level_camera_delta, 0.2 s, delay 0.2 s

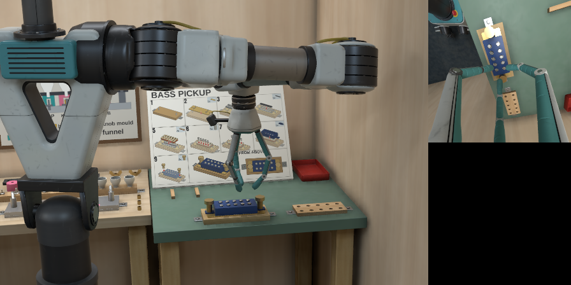R 64 566 1600, 0 100 0, 62 0 79, 34, tips 0 -23 199, 21 12 199, -20 12 199. Base. Camera 653, -1 27 96, 100 3 0

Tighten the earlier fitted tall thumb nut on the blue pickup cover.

R441500493500414500501t500500500i500499500m500500500 B500500500
